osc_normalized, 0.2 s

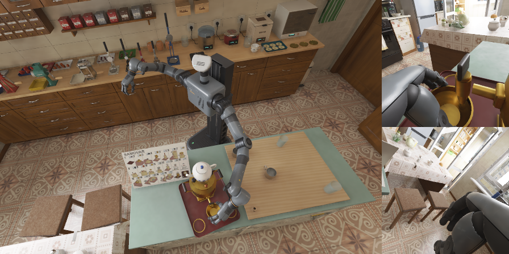R 504 -372 344, 18 3 -98, 97 17 18, 28, tips 17 25 123, 26 69 125, 6 69 124, -13 40 66. L 540 643 66, 24 -47 -85, -90 -43 -2, 86, tips 17 5 124, 28 -97 125, 6 -98 125, -14 -43 56. Base. Camera 723 789 1238, -32 -51 -80, -78 62 -8

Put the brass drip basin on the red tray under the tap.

[0.000, 0.000, 0.000, 0.000, 0.000, 0.000, 0.42, 0.000, 0.000, 0.000, 0.000, 0.000, 0.000, 0.000, 0.000, 0.000, 0.000, 0.000, 0.000, 0.007, -0.042, -0.006, 0.003, -0.003, 0.000, -0.48, 0.000, 0.000, 0.000, 0.000, 0.000, 0.000, 0.000, 0.000, 0.000, 0.000, 0.000, 0.000, 0.000, 0.000, 0.000]
